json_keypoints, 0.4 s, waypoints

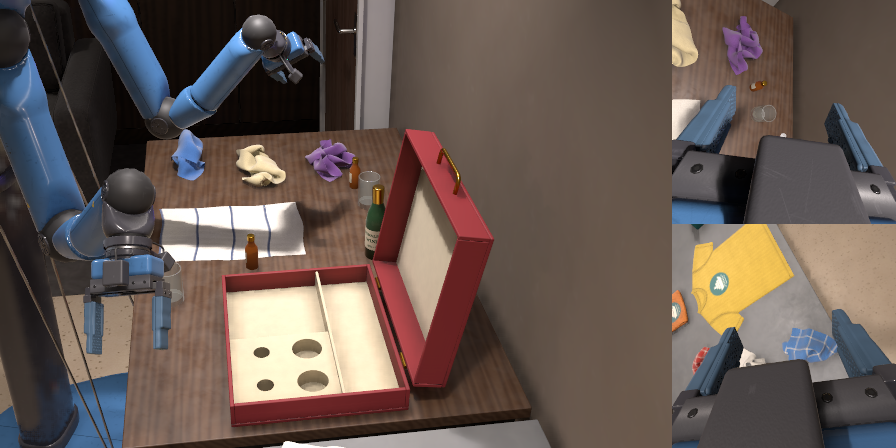R 433 -630 375, 16 -69 -71, -97 1 -22, 94. L 504 374 409, 27 74 -62, 85 11 51, 94. Base. Camera 853 -1522 1172, -11 84 -53, 99 14 1
{"right": {"points": [414.1, -546.8, 460.1, 488.4, -630.3, 388.2, 377.3, -629.2, 362.6]}, "left": {"points": [472.2, 285.0, 482.9, 553.0, 380.3, 437.8, 455.5, 367.4, 380.0]}, "base": [0.0, 0.0, 0.000]}

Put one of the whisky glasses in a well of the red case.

{"right": {"points": [412.0, -511.8, 441.5, 496.2, -570.0, 356.8, 386.4, -597.4, 343.2]}, "left": {"points": [472.3, 284.7, 483.0, 553.1, 380.0, 437.8, 455.7, 367.1, 380.1]}, "base": [-0.2, 0.0, -0.001]}
